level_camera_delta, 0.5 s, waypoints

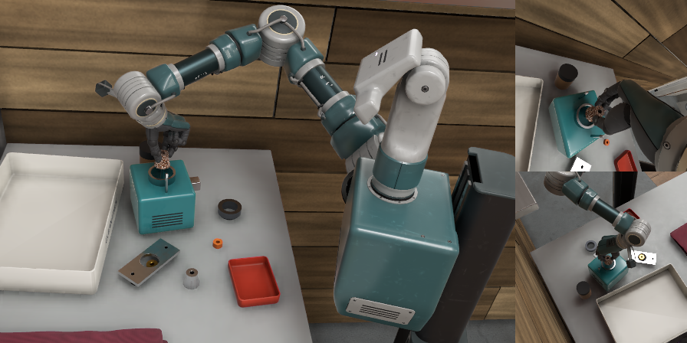R -130 773 1084, 1 100 -2, 48 2 88, 16, tips 15 31 124, 23 62 126, 7 61 125, -11 43 56, -22 42 50. Base. Camera 953, 6 59 80, 99 -11 0

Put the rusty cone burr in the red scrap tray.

R499494501501544499485t504532485i498482493m499485492r500500500l500500500 B500500500
